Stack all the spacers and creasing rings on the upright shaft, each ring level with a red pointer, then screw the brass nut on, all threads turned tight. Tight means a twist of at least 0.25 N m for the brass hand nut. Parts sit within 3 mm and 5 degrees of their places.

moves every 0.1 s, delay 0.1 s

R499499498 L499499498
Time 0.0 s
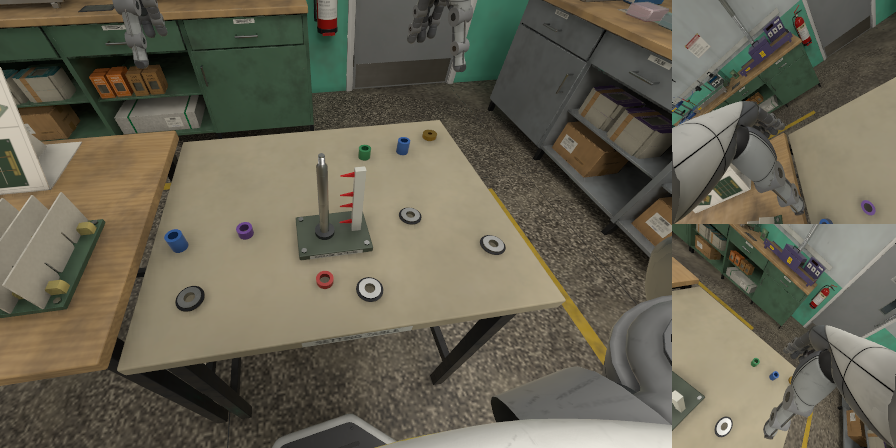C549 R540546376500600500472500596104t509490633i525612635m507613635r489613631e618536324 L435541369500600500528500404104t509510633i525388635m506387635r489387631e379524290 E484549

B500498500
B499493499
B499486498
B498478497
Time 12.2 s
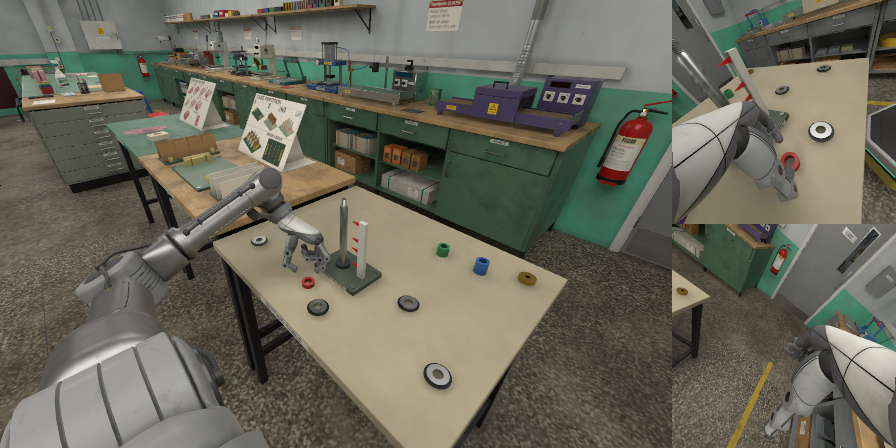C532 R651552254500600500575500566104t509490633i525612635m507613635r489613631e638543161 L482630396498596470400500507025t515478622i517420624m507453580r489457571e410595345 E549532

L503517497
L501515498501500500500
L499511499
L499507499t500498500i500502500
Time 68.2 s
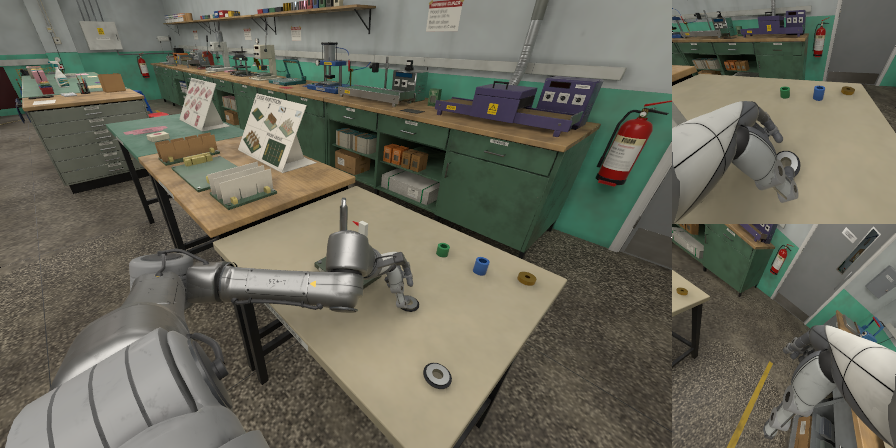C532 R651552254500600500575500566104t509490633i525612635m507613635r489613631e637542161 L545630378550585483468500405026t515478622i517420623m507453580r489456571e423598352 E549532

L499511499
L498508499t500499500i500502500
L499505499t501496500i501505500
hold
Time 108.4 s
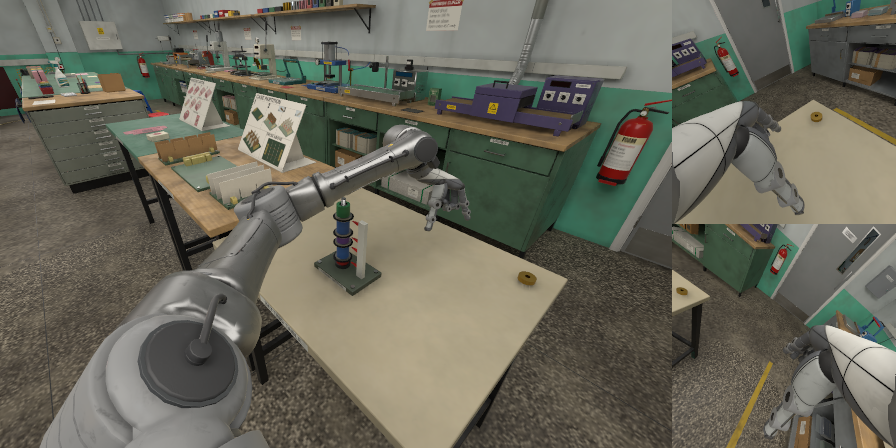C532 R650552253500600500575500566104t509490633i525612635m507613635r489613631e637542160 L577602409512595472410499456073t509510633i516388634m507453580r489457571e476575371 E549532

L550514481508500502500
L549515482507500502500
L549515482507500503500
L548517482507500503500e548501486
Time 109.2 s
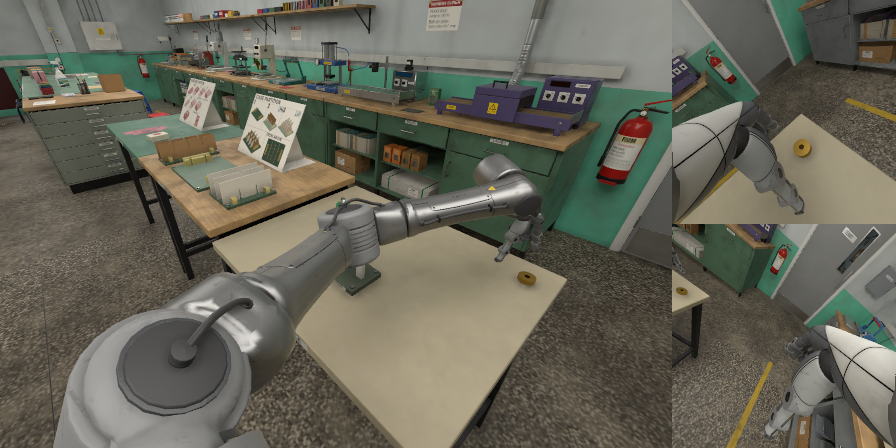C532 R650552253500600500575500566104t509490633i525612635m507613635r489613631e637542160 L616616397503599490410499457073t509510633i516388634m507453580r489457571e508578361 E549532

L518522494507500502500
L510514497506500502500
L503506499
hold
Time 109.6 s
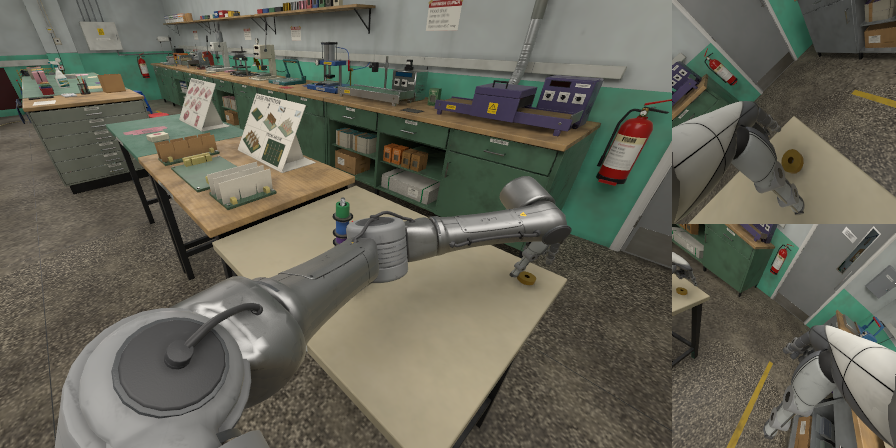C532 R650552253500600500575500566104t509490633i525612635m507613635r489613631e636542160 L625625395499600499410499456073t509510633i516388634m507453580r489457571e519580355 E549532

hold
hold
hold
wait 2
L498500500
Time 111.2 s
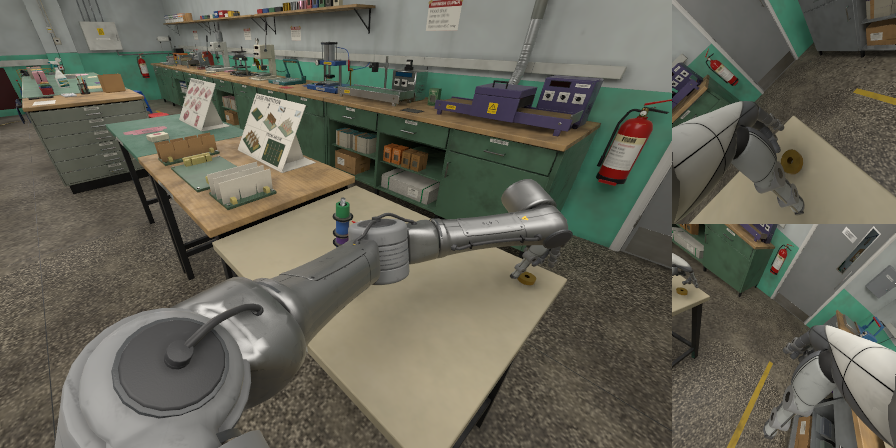C532 R650552253500600500575500566104t509490633i525612635m507613635r489613631e637542160 L625626395499600500410499456090t509510633i524388635m505419632r489457571e519581355 E549532

Lm501485499
Lm500492500
hold
L498500502t501495500i500503500m500507500
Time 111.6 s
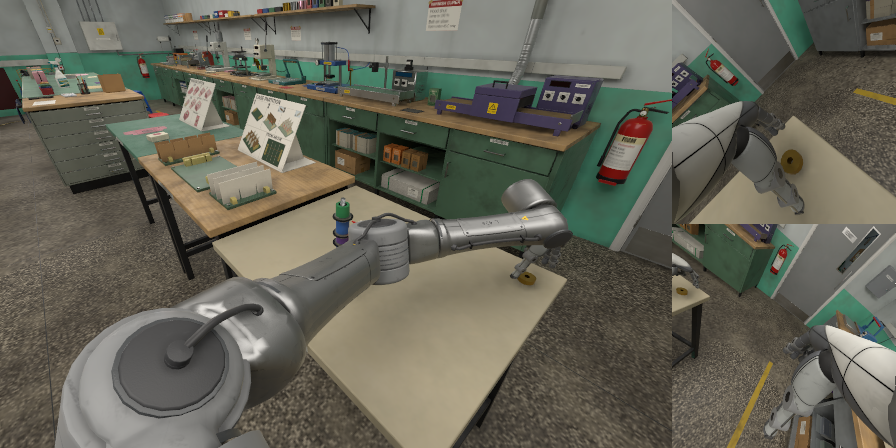C532 R650552253500600500575500566104t509490633i525612635m507613635r489613631e637542160 L625626395499600500410499456104t509510633i526388635m507388635r489457571e519581355 E549532

L499503506501500499500t501492501i500507501m500511500
L500505507t502489500i500509500m500512500
L499506503t502490500i500510500m500510500
L499506500t502489500i500510500m500510500
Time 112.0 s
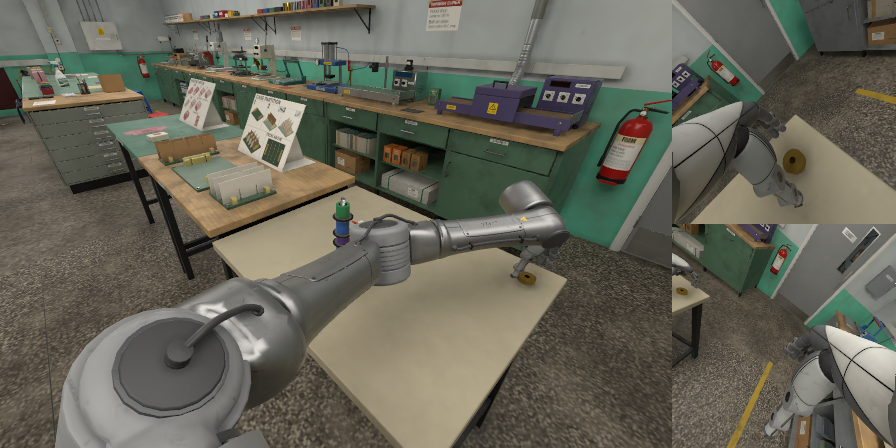C532 R650552253500600500575500566104t509490633i525612635m507613635r489613631e637542160 L625627397500600500410500456089t510502634i526395636m507398635r489457571e520581354 E549532

L499506499t502490500i500510500m500511500
L498506499t502489500i500511500m500511500
L498506499t501496500i500510500m500505500
L498506500t501496500i500504500m500504500
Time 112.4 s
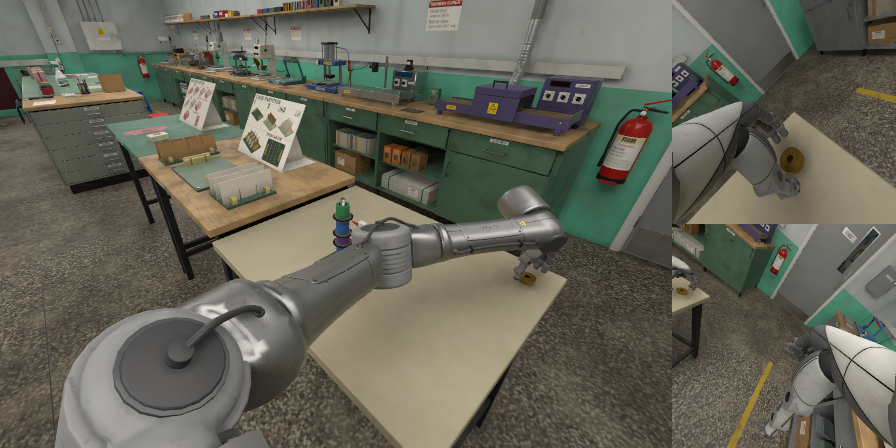C532 R650552253500600500575500566104t509490633i525612635m507613635r489613631e637542160 L626630397500600501410500456063t512489634i526408636m507411635r489457571e520582354 E549532

L498505500t500501500m500501500
L498504500t500495500i500501500m500504500
L499503499t500499500m500501500
L499502499t500497500i500502500m500502500
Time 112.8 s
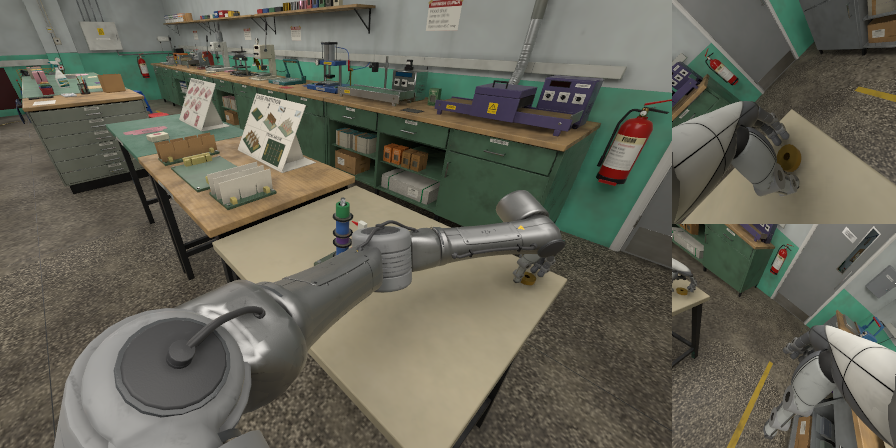C532 R650552253500600500575500566104t509490633i525612635m507613635r489613631e637542160 L625633397500600501410500456055t513485634i526413636m507415635r489457571e520584353 E549532

L498502499t500500501m500499500
L498502500t500497500i500503500m500504500
Lt501496500i500505500m500505500
Lt501495500i500505500
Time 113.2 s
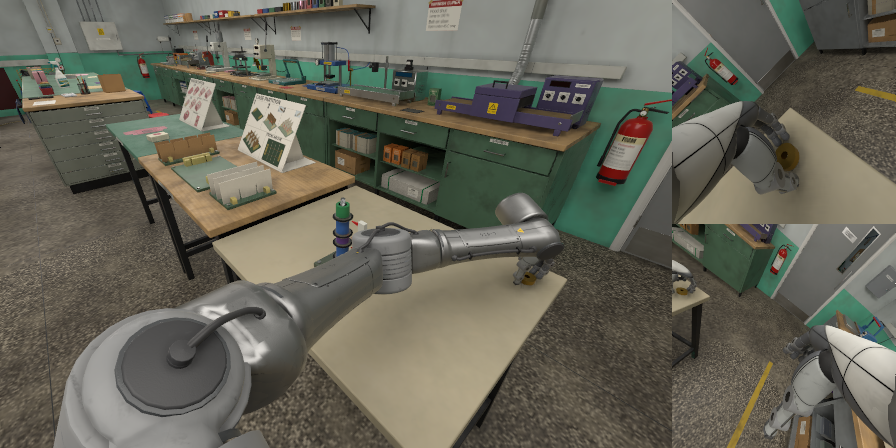C532 R650552253500600500575500566104t509490633i525612635m507613635r489613631e637542160 L625634397500600501410500456052t513484634i526415636m507416635r489457571e520584353 E549532

L498499499t501496500i500505500m500505500
Lt501496500i500506500m500505500
Lt501496500i500506500m501500500
Lt501496500i500506500m500499500
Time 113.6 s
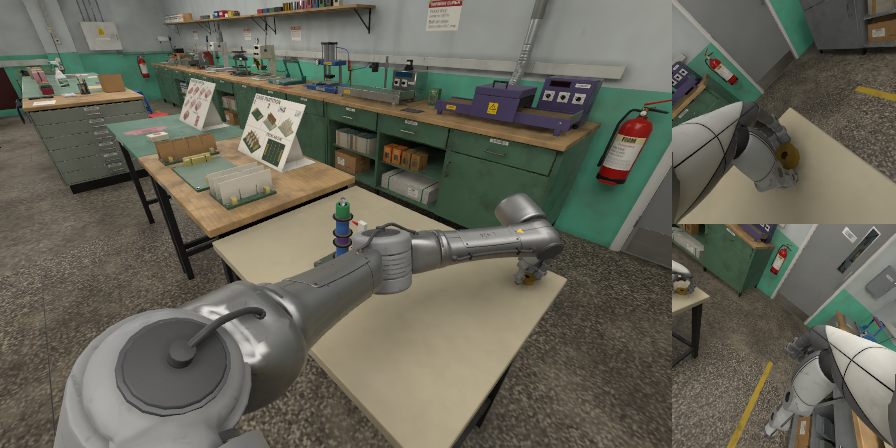C532 R650552253500600500575500566104t509490633i525612635m507613635r489613631e637542160 L625635397500600501410500456040t514478634i525421636m507422635r489457571e520584353 E549532

Lt500501500i500506500
Lt500497499i500502499m500503499
L499499500t501491498i499504498m500506498r500499498
L499500499t501488498r500500497
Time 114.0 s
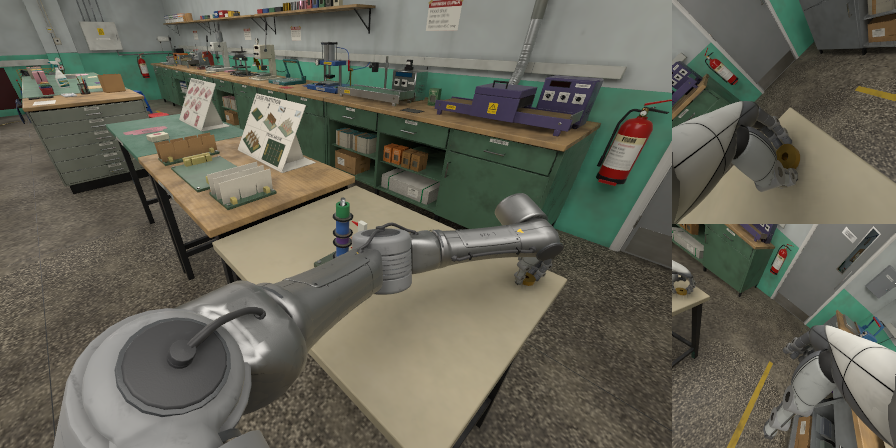C532 R650552253500600500575500566104t509490633i525612635m507613635r489613631e637542160 L625634397500600501410500456038t514478634i526426636m507422635r489457571e520584353 E549532

L500499499499501500500t501488498i499505499r500500497
L499499499t501487498i499506499m500505499r500500497
L499499499500500500500t501488498r500500497
Lt501488498m500506499r500500497
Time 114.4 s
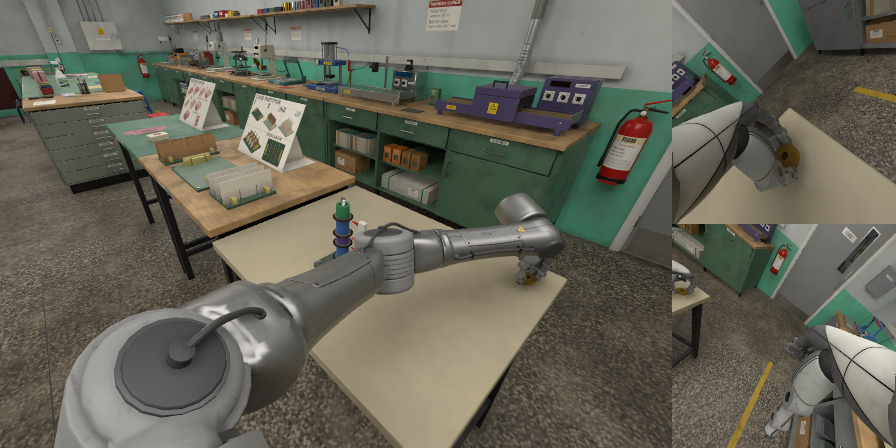C532 R650552253500600500575500566104t509490633i525612635m507613635r489613631e637542160 L626635397500600500410500457035t514475634i525425635m507423635r489457567e521584352 E549532

Lt501488498r500499497
L498498500t500488498r500499497
L498495500t500488498r500499497
L497489500t500488497r500499497
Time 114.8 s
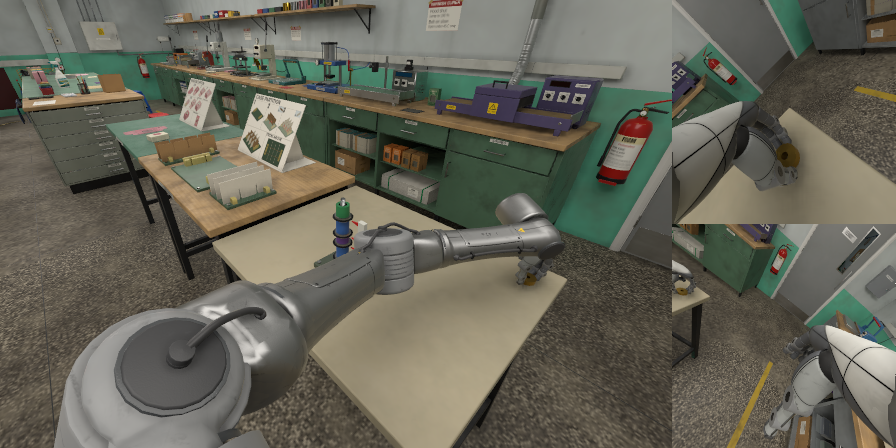C532 R650552253500600500575500566104t509490633i525612635m507613635r489613631e637542160 L626635397500600500410500456035t514475634i525425635m507423635r489456564e521584352 E549532

L496479499500499500500t500488497
L491470500500497500500t500488497r500499499
L481463502500496500500t500487497i499507499m500507498r500498499e483486515
L471463503500496500500t500485497i499508499m500508498
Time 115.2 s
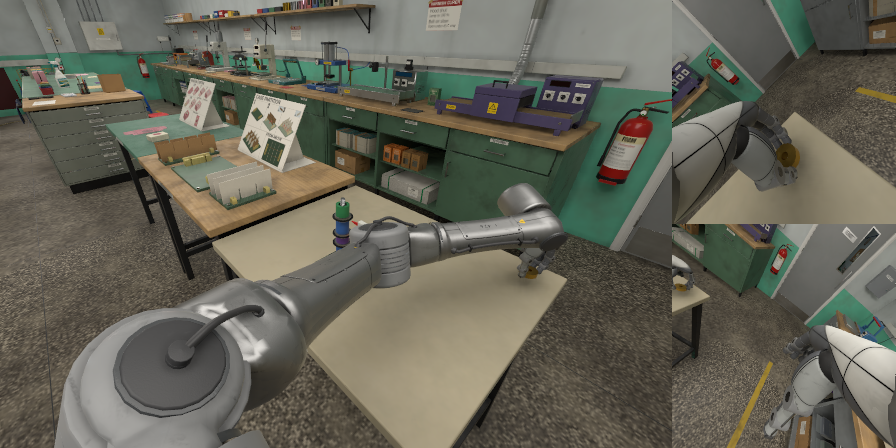C532 R650552253500600500575500566104t509490633i525612635m507613635r489613631e636542160 L624627397500600500411500455035t514475634i525425635m507423635r489455561e518581355 E549532

L461465504499496500500t501483496i499509498m500509497
L455470505499496500500t501482496
L453472506499496500500t501482496
L452475505499496500500t501482496
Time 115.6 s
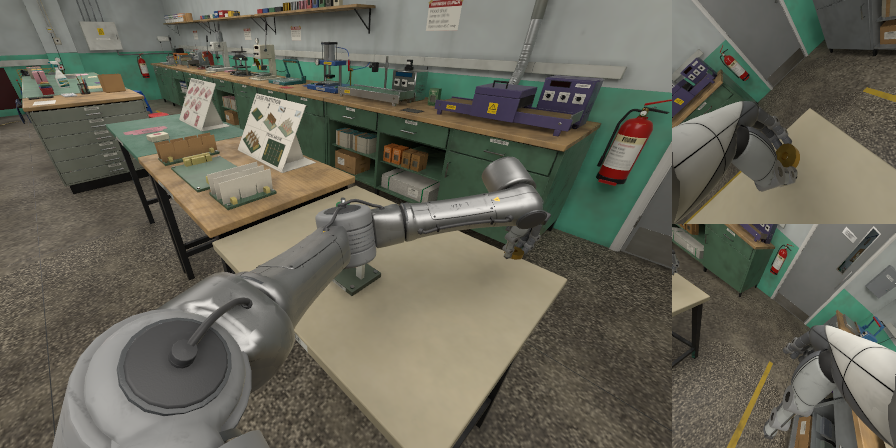C532 R650552253500600500575500566104t509490633i525612635m507613635r489613631e637542160 L610613399500600501414501449034t514475634i526426635m507424635r489453560e502578364 E549532

L452475505499496501500t501482496
L452475505499496501500t501482496
L452474505499496501500t501482496
L452474505499496500500t500482496e460484507
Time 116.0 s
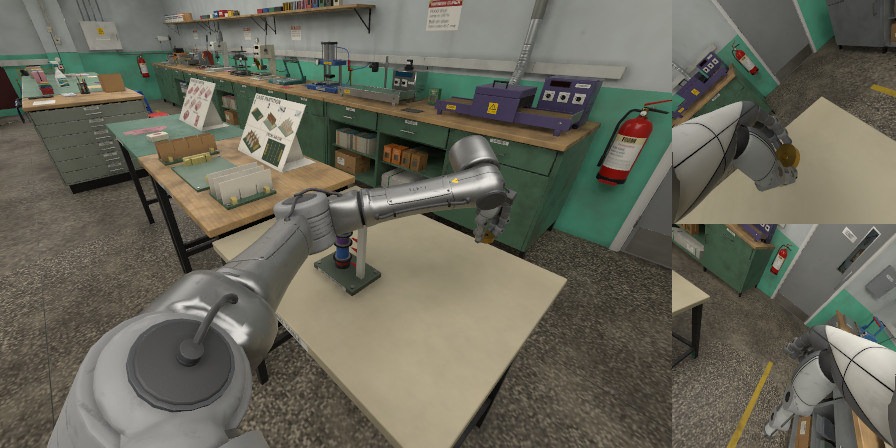C532 R650552253500600500575500566104t509490633i525612635m507613635r489613631e637542160 L590603401501600501417501444034t514475634i526426635m507424635r489453560e484575370 E549532

L452475505499497501500t500482496
L452475506499496501500t500482496
L452475505499496501500t500482496
L452474505499496500500t500482496
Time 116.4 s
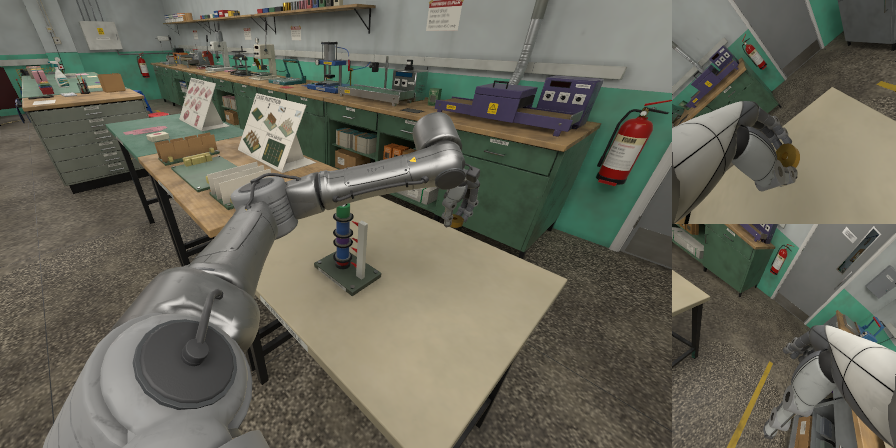C532 R650552253500600500575500566104t509490633i525612635m507613635r489613631e637542160 L570592403501600501421501439034t514475634i526426635m507424635r489453560e465569372 E549532

L452474505499496500500t500482496
L451476505500496501500t500482496
L450478505500496501500t500482496
L449481505499496501500t500482496
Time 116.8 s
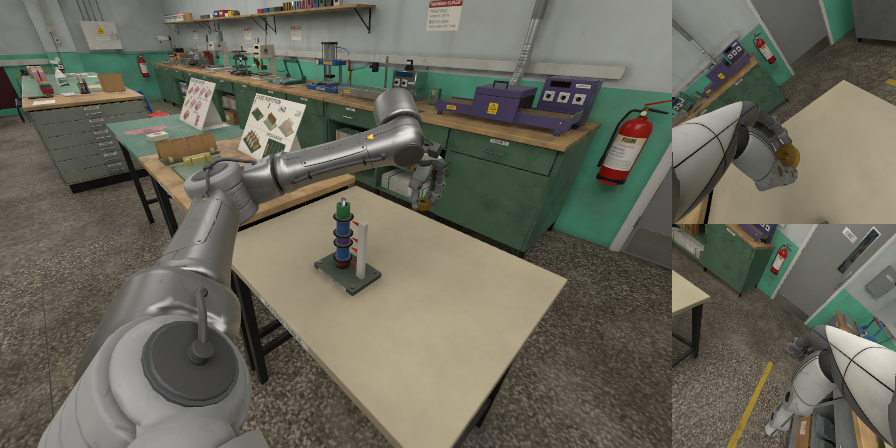C532 R650552253500600500575500566104t509490633i525612635m507613635r489613631e637542160 L550582406501600501425501434034t514475634i526426635m507424635r489453560e448561370 E549532

L448486505499496500500t500482496
L447491506499496500500t500482496
L446496506500496500500t500482496
L450500505500496501500t500482496e460461472
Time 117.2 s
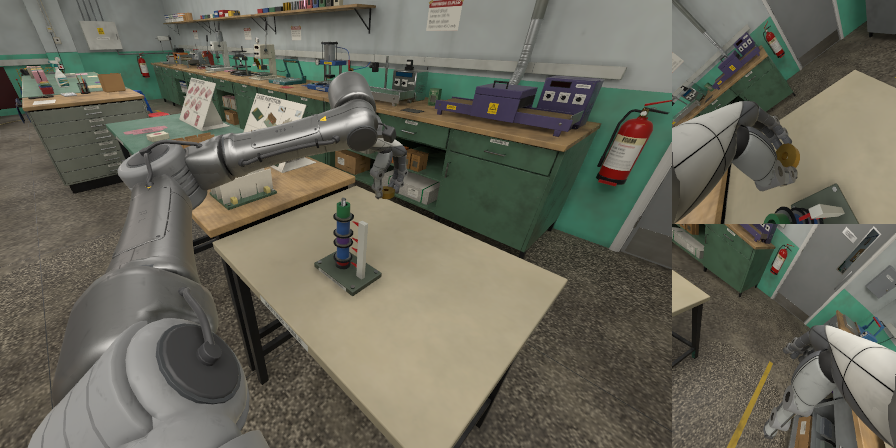C532 R651552254500600500575500566104t509490633i525612635m507613635r489613631e637542160 L525576409501600500429501429034t514475634i526426635m507424635r489453560e422547360 E549532

L457501504500496501500t500482496
L467501503500496500500t500482496
L476501501499496500500t500482496
L485499500499496500500t500482496
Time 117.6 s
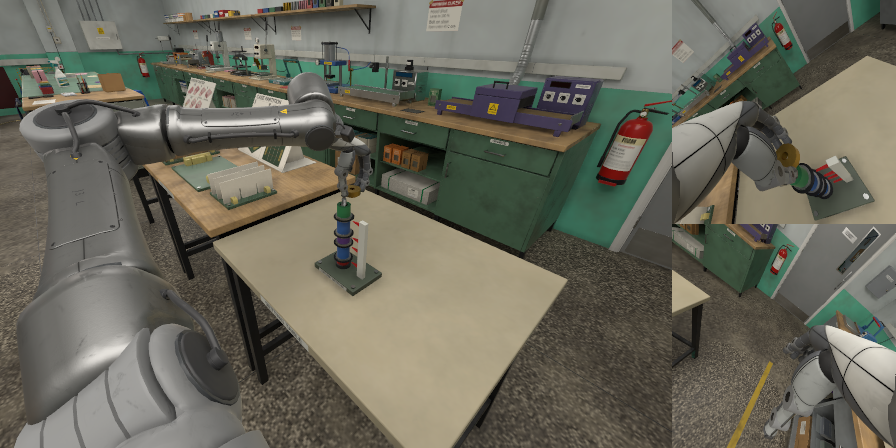C532 R651552254500600500575500566104t509490633i525612635m507613635r489613631e638542161 L509578411500600500433501425034t514475634i526426635m507424635r489453560e412528349 E549532

L493498499500498500500t500482496
L498499499t500482496
Lt500482496
Lt500482496
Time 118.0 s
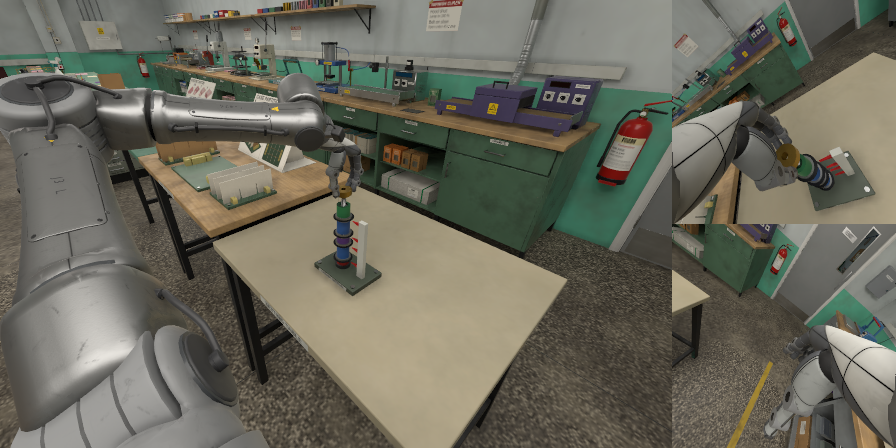C532 R651552254500600500575500566104t509490633i525612635m507613635r489613631e637542161 L506578411501600500435500424034t514475634i526426635m507424635r489453560e412526347 E549532

L500499498t500482496
L500501498500500501500t500482496
L500503498t500482496
L500505499t500482496
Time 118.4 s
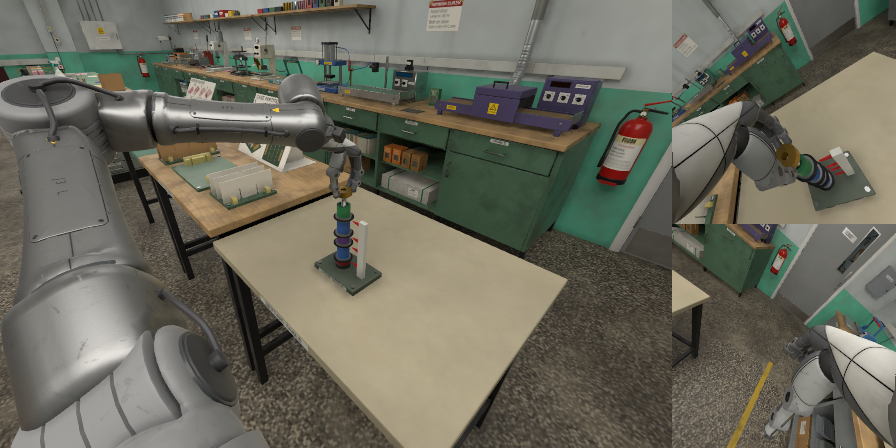C532 R651552254500600500575500566104t509490633i525612635m507613635r489613631e637542160 L506578411500600500435500424034t514475634i526426635m507424635r489453560e412527347 E549532

L499506499t500482496
L499506498t500482496
L499504498t500482496
L499502499t500482496
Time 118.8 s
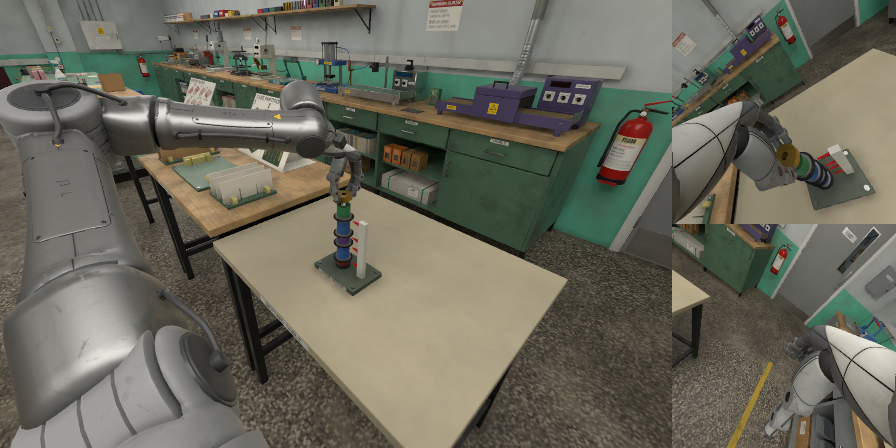C532 R651552254500600500575500566104t509490633i525612635m507613635r489613631e637542160 L506582411499600500435499424034t514475634i526426635m507424635r489453560e412528348 E549532

L499500499t500482496
Lt500482496
Lt500482496
Lt500482496
Lt500482496
L499499499501511500500t500484496i499507498
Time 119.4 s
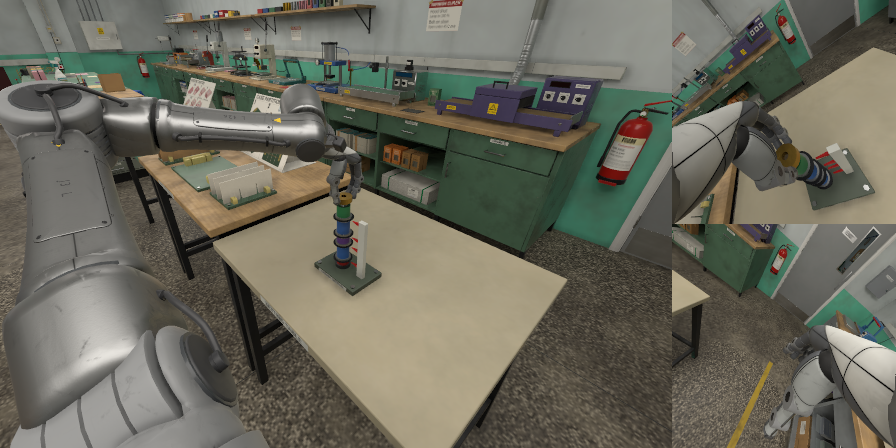C532 R651552254500600500575500566104t509490633i525612635m507613635r489613631e637542160 L506582411500600500435500424034t514475634i526426635m507424635r489453560e412528348 E549532

L499499499500530500500t499485497m500507498
L498499499500544500500t499486497i499506499
L499499500500550499500t499487497
L499499500500552499500t499487497m500506498
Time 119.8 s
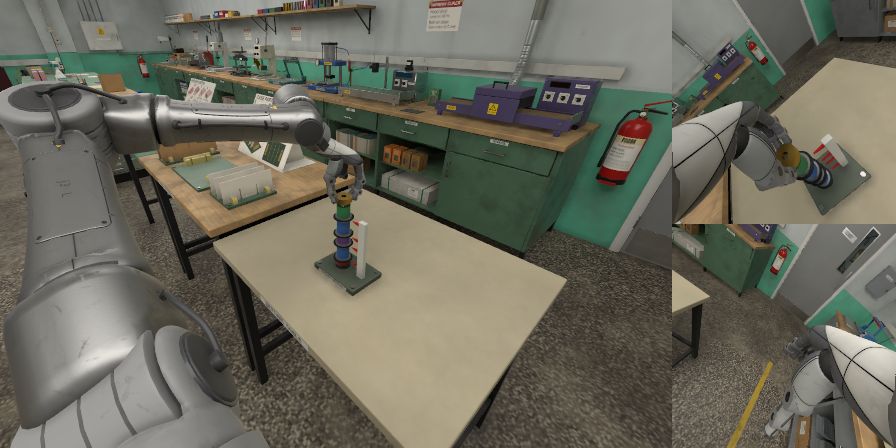C532 R651552254500600500575500566104t509490633i525612635m507613635r489613631e637542161 L506582411499600500412500453034t514475634i526426635m507424635r489453560e412529349 E549532

L499499500499554500500t499487497
L500499500499554500500t499487497
L501499499499554500500t499488498
L501500498500547501500t499493499i499504499m500504499
